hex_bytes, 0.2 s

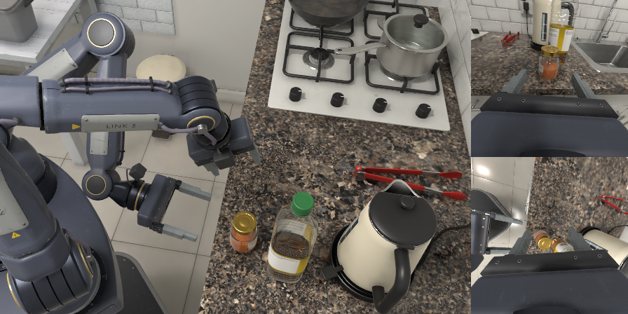R 10 668 483, 28 94 20, 94 -31 13, 76. L -66 801 436, 95 17 -26, -26 0 -97, 92. Camera 869, 1 80 60, 100 -2 0

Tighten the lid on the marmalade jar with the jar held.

done
